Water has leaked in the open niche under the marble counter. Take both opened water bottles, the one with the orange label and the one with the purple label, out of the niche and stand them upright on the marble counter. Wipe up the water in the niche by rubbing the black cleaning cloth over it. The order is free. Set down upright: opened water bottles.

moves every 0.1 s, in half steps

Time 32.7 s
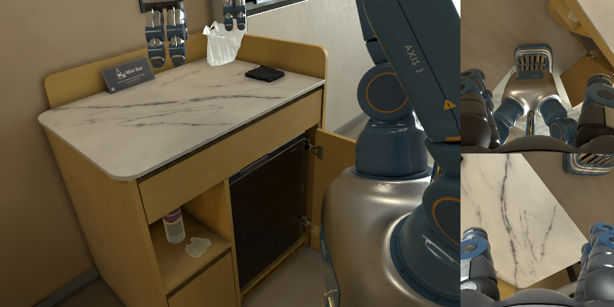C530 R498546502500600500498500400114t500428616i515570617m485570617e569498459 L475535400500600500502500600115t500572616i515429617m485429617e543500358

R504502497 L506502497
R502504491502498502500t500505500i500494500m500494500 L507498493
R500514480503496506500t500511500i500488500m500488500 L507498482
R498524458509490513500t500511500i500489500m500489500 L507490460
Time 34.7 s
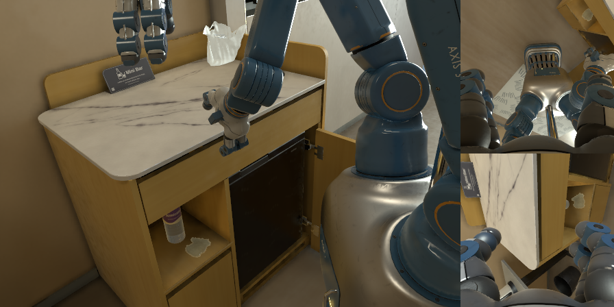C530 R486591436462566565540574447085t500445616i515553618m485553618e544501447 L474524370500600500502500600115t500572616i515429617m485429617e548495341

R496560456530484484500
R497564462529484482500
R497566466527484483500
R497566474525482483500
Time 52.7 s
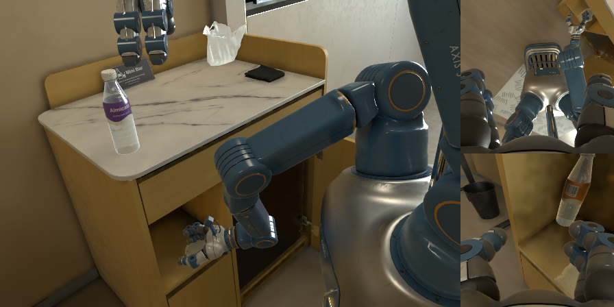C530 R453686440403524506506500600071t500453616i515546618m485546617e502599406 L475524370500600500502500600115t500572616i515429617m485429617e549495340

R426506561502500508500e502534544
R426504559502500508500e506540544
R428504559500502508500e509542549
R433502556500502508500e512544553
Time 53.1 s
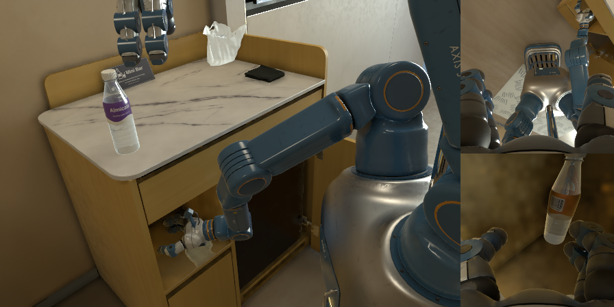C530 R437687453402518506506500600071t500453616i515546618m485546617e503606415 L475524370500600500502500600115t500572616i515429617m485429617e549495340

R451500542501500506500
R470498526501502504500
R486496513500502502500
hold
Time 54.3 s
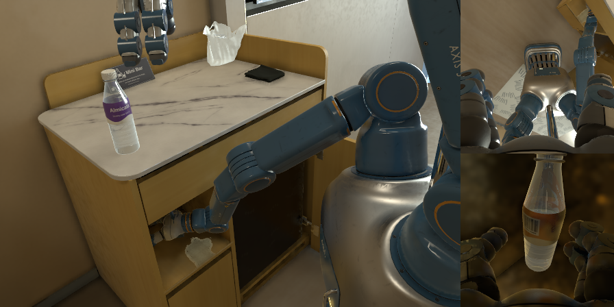C530 R421688465401515506506500600071t500453616i515546618m485546617e506615429 L475524370500600500502500600115t500572616i515429617m485429617e549495340

R475496517
R480496514
R486496511
R491494508
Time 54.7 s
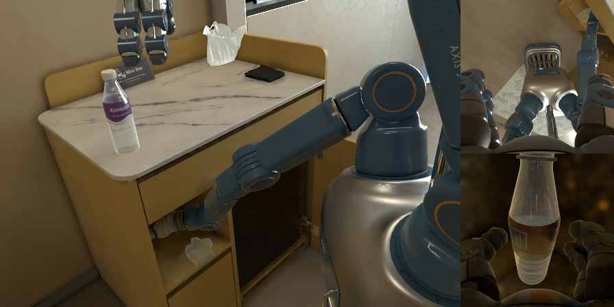C530 R414689469401515506506500600071t500453616i515546618m485546617e509619435 L475524370500600500502500600115t500572616i515429617m485429617e549495340

R501492504
Rt500499500
hold
hold
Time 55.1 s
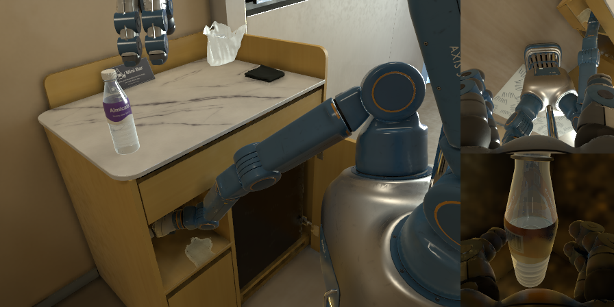C530 R413689469401515506506500600071t500452616i515546618m485546617e510619436 L475524370500600500502500600115t500572616i515429617m485429617e549495340

hold
R507490495i500497500m500497500
R507490493i500495500m500495500
R504490491
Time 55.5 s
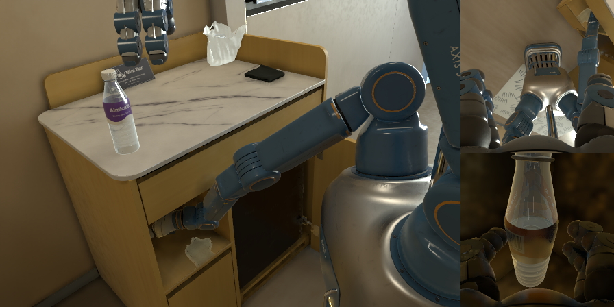C530 R413689469401515506506500600068t500453616i515544618m485544617e510619436 L475524370500600500502500600115t500572616i515429617m485429617e549495340

R504490489t500499500i500495500m500495500
R504490489i500495500m500495500
R502490487i500495500m500495500
Ri500495500m500495500
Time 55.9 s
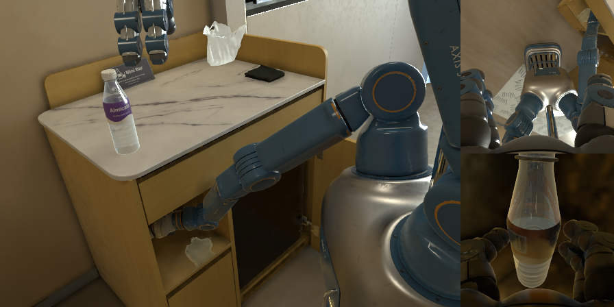C530 R413689468401515506506500600060t500456616i515539618m485539617e510619436 L475524370500600500502500600115t500572616i515429617m485429617e549495340

Ri500495500m500495500
R502490491i500495500m500495500
Ri500494500m500495500
Ri500497500m500495500
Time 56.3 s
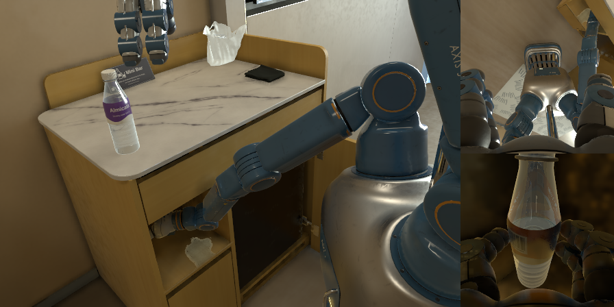C530 R413689468401515506506500600055t500456616i515534618m485534617e510619436 L475524370500600500502500600115t500572616i515429617m485429617e549495340

Ri500500499m500495500
Rm500495500
Rt500503500i500496499m500498499
Rt500508499i500492498m500495498
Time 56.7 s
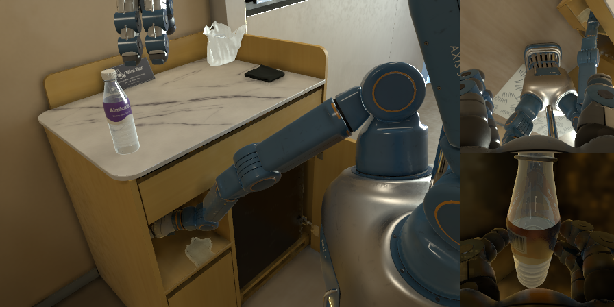C530 R413689468401515506506500600053t500457615i515534617m485532618e510619436 L475524370500600500502500600115t500572616i515429617m485429617e549495340

Rt500513498i500489498m500491497
Rt500513498i500489497m500489496
R511488496i500488497
R518484499500502502500
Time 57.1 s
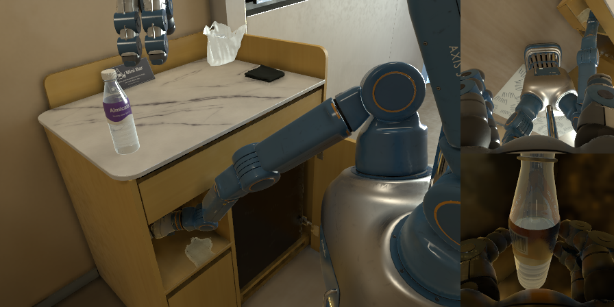C530 R413689467401515506506500600049t500459615i515532617m485531617e509619435 L474524370500600500502500600115t500572616i515429617m485429617e549495340

R525478501
R530474496500504502500i501490497m501491497
R539478488500516502500
R544488483500528502500t500510498m501492498
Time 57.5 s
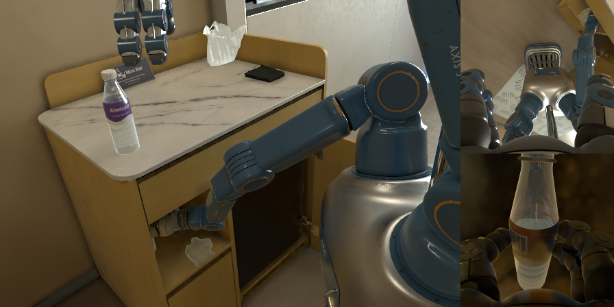C530 R420685466402514514514500599048t500460615i515531617m484530617e505613427 L474524370500600500502500600115t500572616i515429617m485429617e549495340

R546494483500532500500
R548500483500534500500
R546504483500534500500
R542508484500530500500
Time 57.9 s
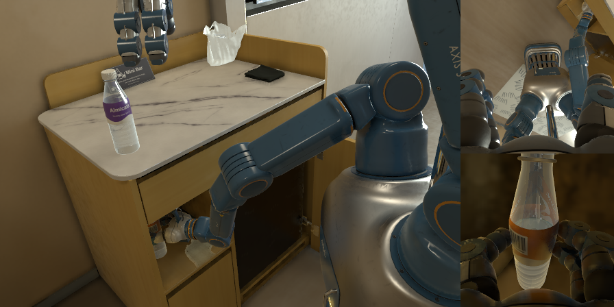C530 R429685463408515537538500593048t500460615i515531617m484529617e503607415 L474524370500600500502500600115t500572616i515429617m485429617e549495340

R527512491500518500500
R514516497500508500500
hold
R506502499
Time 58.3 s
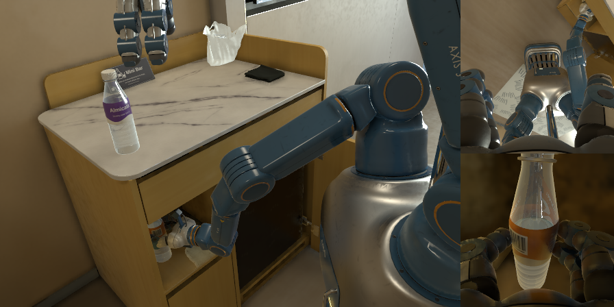C530 R431688462411515543543500590048t500460615i515531617m484529617e504609413 L474525370500600500502500600115t500572616i515429617m485429617e549495340

hold
hold
hold
hold
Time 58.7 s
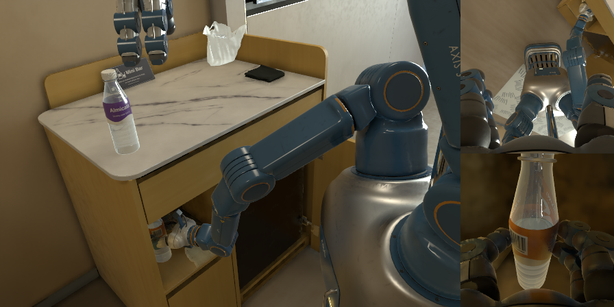C530 R431688462411515543543500590048t500460615i515531617m484529617e504609413 L474524370500600500502500600115t500572616i515429617m485429617e549495340

R502496500
hold
hold
R504496501
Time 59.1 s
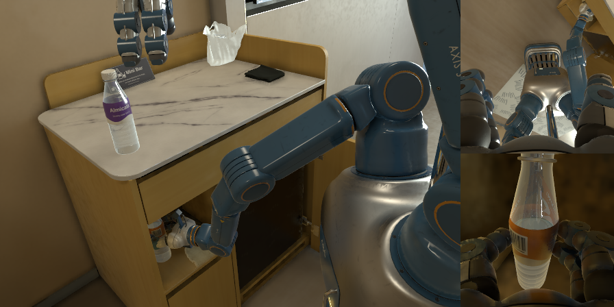C530 R431688462411515543543500590048t500460615i515531617m484529617e504609413 L474524370500600500502500600115t500572616i515429617m485429617e549495340

hold
hold
R504500499t500505499i501495499m501496499
R504502499t500501500i500499500m500499500
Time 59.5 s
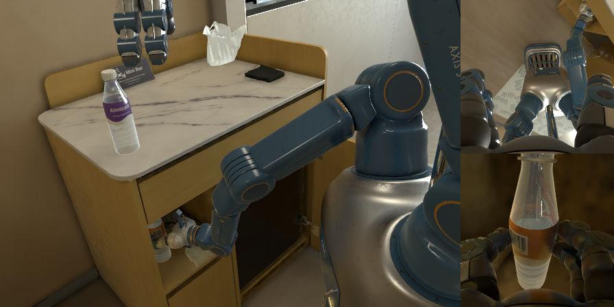C530 R431689462411515543543500590049t500459615i515532617m484530617e504609413 L474524370500600500502500600115t500572616i515429617m485429617e549495340

Rt500499500i500501500m500501500
R504500499t500498500i500502500m500502500
R502502498501502504500t500498500i500502500m500502500
R502502498503506507500t500498500i500503500m500503500
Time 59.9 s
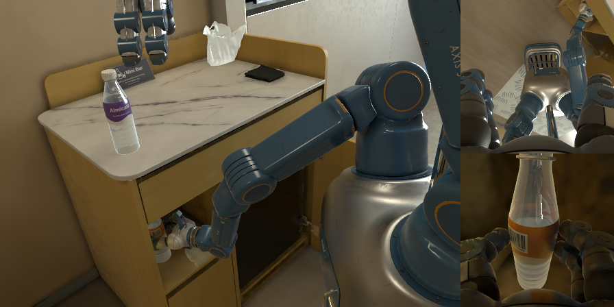C530 R431689462411514543543500590053t500457616i515534618m485532618e505610413 L475524370500600500502500600115t500572616i515429617m485429617e549495340

R499504496507510513500t500491500i500512499m500514499e521546533
R498506492509510515500t500486500i500514500m500520499e524558548
R501506494507508513500t500491500m500518499e527554554
R502498500506506511500t500497500m500510500e525546554
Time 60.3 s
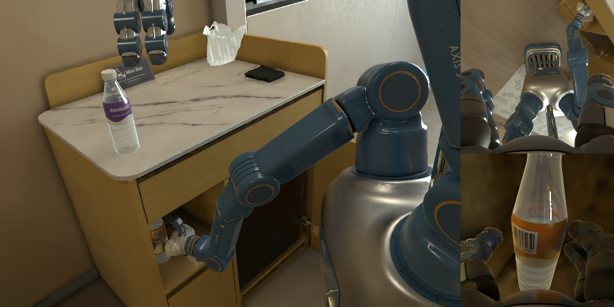C530 R430691460413503550550500587076t500447616i515545618m485547617e507616419 L474524370500600500502500600115t500572616i515429617m485429617e549495340

R502494502503504506500t500503500m500502500
R505494503500502502500t500504500
hold
hold
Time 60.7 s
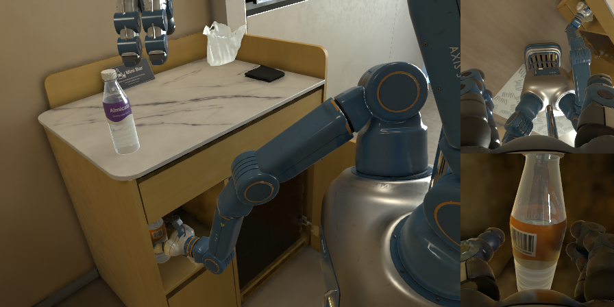C530 R429690461414500551551500586076t500450616i515548618m485549617e508618423 L475524370500600500502500600115t500572616i515429617m485429617e549495340

hold
hold
R506498499
R506500499e518528519
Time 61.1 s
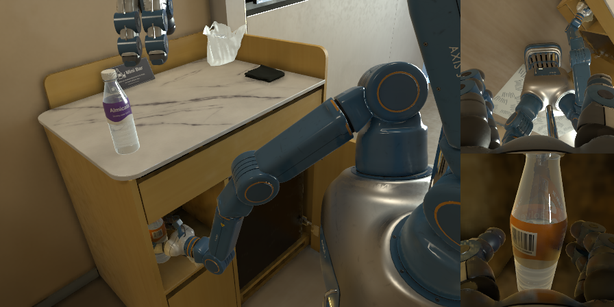C530 R429691460414500551551500586076t500450616i515548618m485549617e508618423 L475524370500600500502500600115t500572616i515429617m485429617e549495340

hold
hold
hold
Rt500503500i500498500m500497500
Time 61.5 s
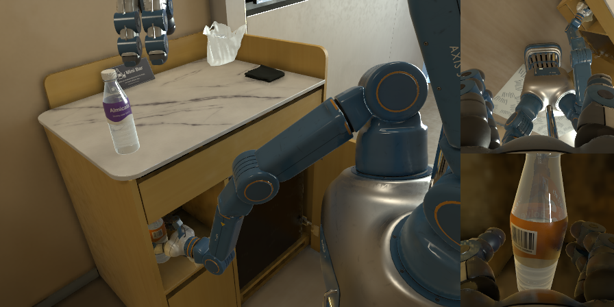C530 R429691460414500551551500586076t500450616i515548618m485549617e508618424 L475524370500600500502500600115t500572616i515429617m485429617e549495340

Rt500505500i500495500m500495500
Rt500505500m500495500
Rt500505500i500496500m500495500
Rt500505500i500495500m500495500
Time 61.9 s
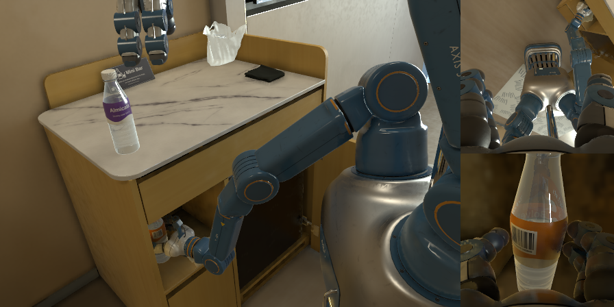C530 R429691460414500551551500586066t500455616i515544618m485544617e508618424 L475524370500600500502500600115t500572616i515429617m485429617e549495340

Rt500505500i500495500m500495500
Rt500505500i500495500m500495500
Rt500505500i500495500m500495500
Rt500505500i500499499m500495500
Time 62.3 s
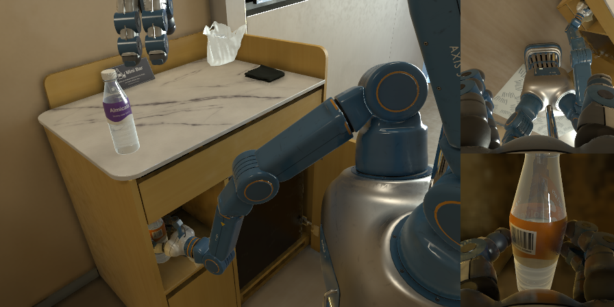C530 R429691461414500551551500586057t500460616i515540618m485540617e508618424 L475524370500600500502500600115t500572616i515429617m485429617e549495340

Rt500502500i500498499m500499500
Rt500506498i500494498m500495499
Rt500511497i500489498m500491498
Rt500512497i500489498m500490498
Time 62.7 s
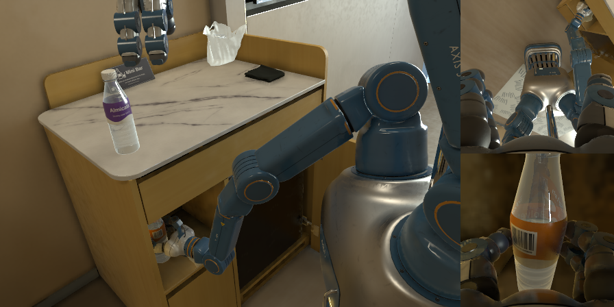C530 R429691461414500551551500586054t500462615i515538617m485539617e508618424 L475524370500600500502500600115t500572616i515429617m485429617e549495340

Rt500512497i500488498m500489498
Rt500512497m500489498
Rt500512497
Ri500489498
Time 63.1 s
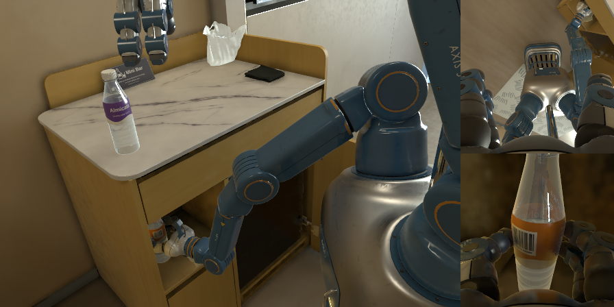C530 R429691461414500551551500586050t500464615i515537617m485537617e508618424 L475524370500600500502500600115t500572616i515429617m485429617e549495340

R506494499
R509486494
R516476487
R528472474
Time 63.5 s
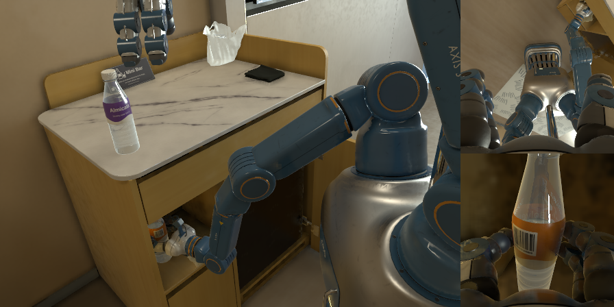C530 R431688458414500551551500586050t500464615i515536617m484536617e506615422 L474524370500600500502500600115t500572616i515429617m485429617e549495340

R541476459
R556484444
R567492434e503498465
R574498431500504500500e506504466
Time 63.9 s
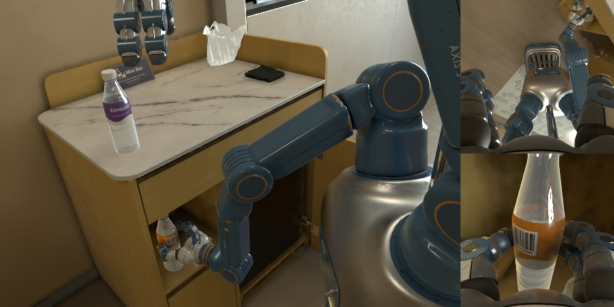C530 R444686446414501551551500586050t500464615i514536617m484536617e504608413 L474524370500600500502500600115t500572616i515429617m485429617e549495340

R575496435500508502500
R577494436500512502500
R578486442500520500500
R568462460502526500500
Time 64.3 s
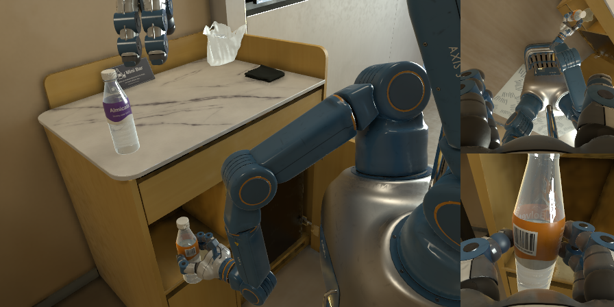C530 R458684434419501559559500581050t500464615i514536617m484536617e505605404 L474524370500600500502500600115t500572616i515429617m485429617e549495340

R553432482502528502500e484452493
R539410501500530502500e474428511
R527396515500530502500e476410503
R520390521500530502500e489402476
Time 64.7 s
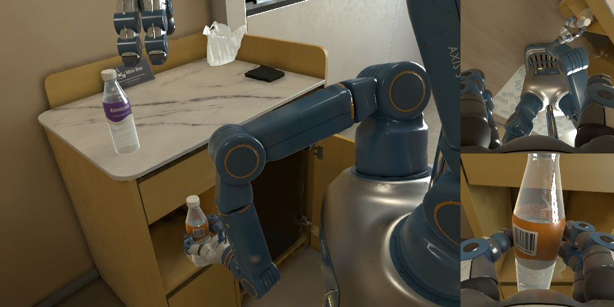C530 R467664433435501576576500565050t500464615i514536618m484536617e500589402 L474525370500600500502500600115t500572616i515429617m485429617e549495340

R520390521500530502500e497400474
R522390518500528500500i502490497m502491497
R522390518500528500500
R520390519502528502500
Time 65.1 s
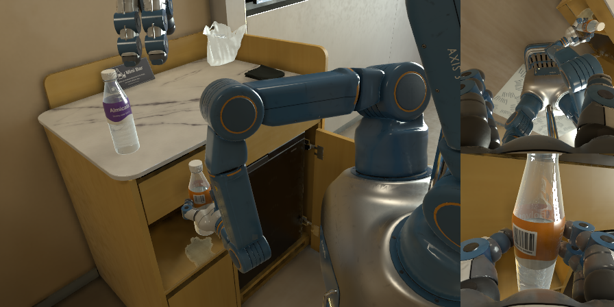C530 R471640437451501587587500549049t500464615i515536617m484536617e500564400 L474524370500600500502500600115t500572616i515429617m485429617e548496341

R517390515502524502500
R515390513500520500500e522410506
R514388511500516500500
R511388506502512502500
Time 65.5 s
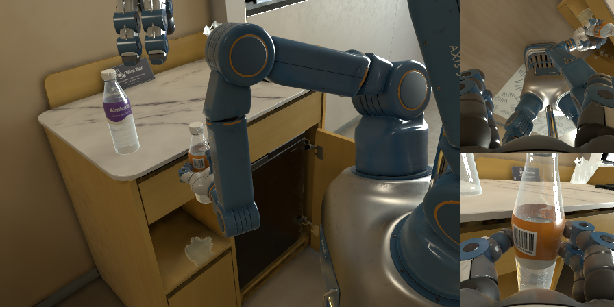C530 R473619440462501593593500538049t500464615i515536617m485536617e506541402 L474524370500600500502500600115t500572616i515429617m485429617e549495340

R509390504502510502500
R505390503
R504390501
R501394504
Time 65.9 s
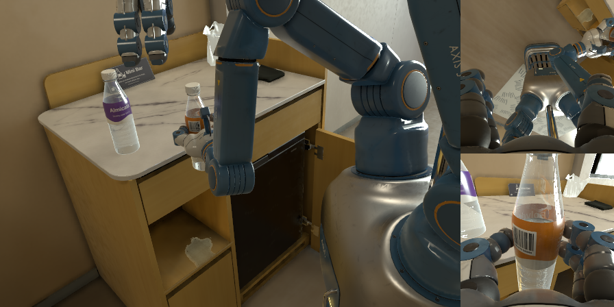C530 R474592441466500594594500534049t500464615i515536617m485536617e517520409 L475524370500600500502500600115t500572616i515429617m485429617e549495340

R492404512500496500500
R474432534500486500500
R458464557502478502500e500492553
R446490578502472502500
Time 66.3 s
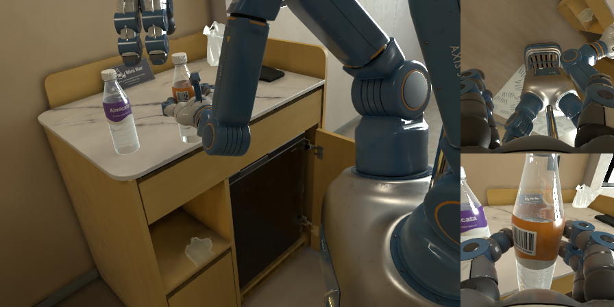C530 R467579450455500590590500545049t500464615i515536617m485536617e526509419 L475524370500600500502500600115t500572616i515429617m485429617e549495340

R439504585500468500500
R437510587500468500500
R439514583500468500500
R449522571500472500500
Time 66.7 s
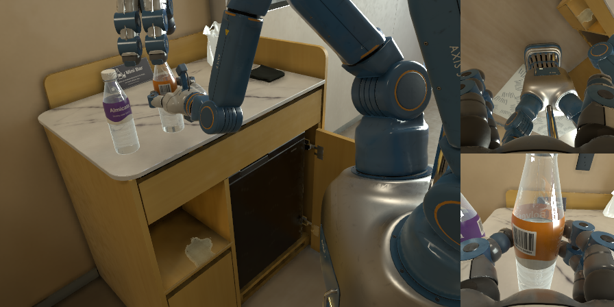C530 R453581469436500577577500564049t500464615i515536617m485536617e526509432 L474524370500600500502500600115t500572616i515429617m485429617e549495340

R464530554500478500500
R479530530
R494526511500496500500
R502516500500498500500
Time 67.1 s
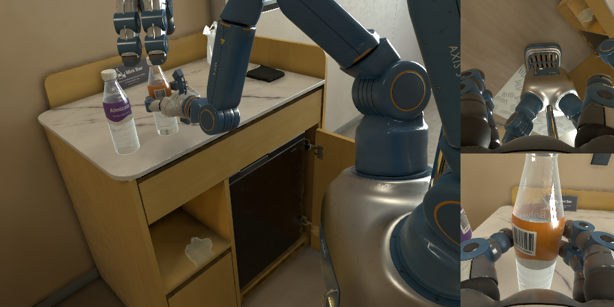C530 R449586475431500572572500569049t500464615i515536617m485536617e522514436 L474524370500600500502500600115t500572616i515429617m485429617e549495340

hold
R504502499
hold
Rt500508498i500493499m500493499
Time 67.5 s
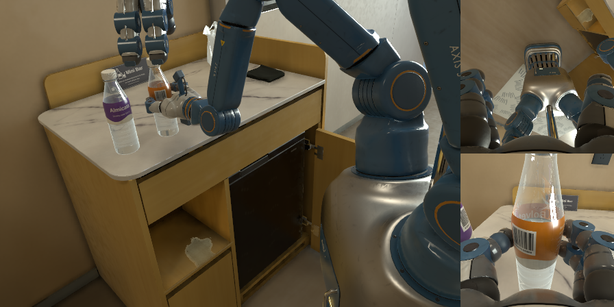C530 R449587475430500572572500570049t500464615i516536617m485536617e521514436 L475524370500600500502500600115t500572616i515429617m485429617e549495340

Rt500503500i500498500m500498500
Rt500499500i500501500m499500500
Rt500499500i500501500m500501500
Rt500498500i500501500m500501500
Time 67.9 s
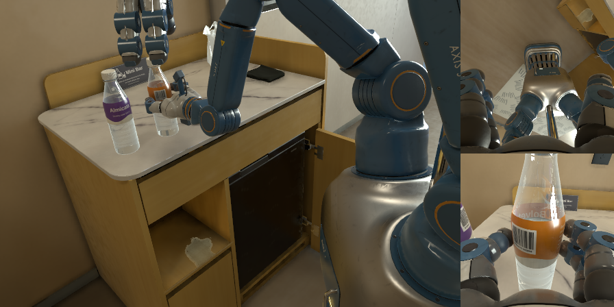C530 R449587475430500572572500570054t500462616i516538618m485538617e521514436 L475524370500600500502500600115t500572616i515429617m485429617e549495340

Rt500498500i500502500m500502500
Rt500494500i499505500m500505500
Rt500487500i499512500m499512500
Rt500484500i499519499m499517500
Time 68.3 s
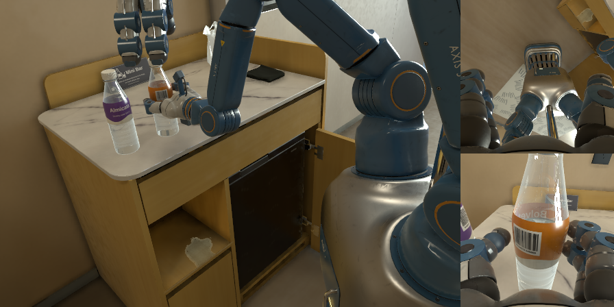C530 R449587475430501572572500570068t500454616i515545618m485545617e521514436 L475524370500600500502500600115t500572616i515429617m485429617e549495340

Rt500488500m499512500
Ri500508499m500506500
Ri500501500
hold
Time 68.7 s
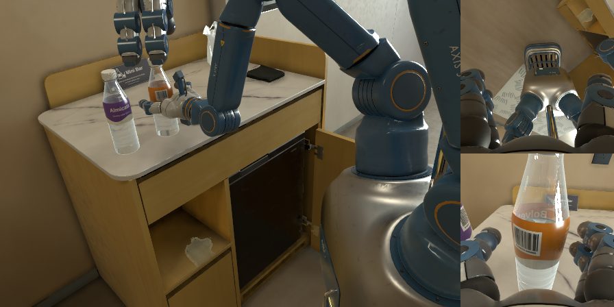C530 R449587475430501572572500570087t500445616i515555617m485554618e521514436 L475524370500600500502500600115t500572616i515429617m485429617e549495340

hold
hold
Ri500499500
R504498499
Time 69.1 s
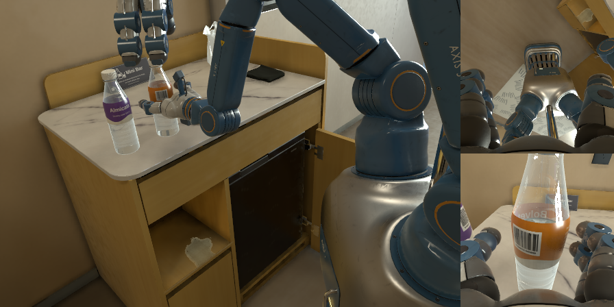C530 R449587475430501572572500570086t500445616i515554617m485554618e521514436 L475524370500600500502500600115t500572616i515429617m485429617e549495340

hold
hold
hold
Re477522486
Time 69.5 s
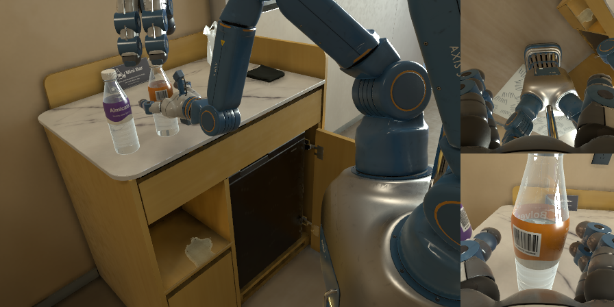C530 R449587475430501572572500570086t500445616i515554617m485554618e521514436 L475524370500600500502500600115t500572616i515429617m485429617e549495340

Re474522460
R504500499e472522440
Re473526432
Re474530428
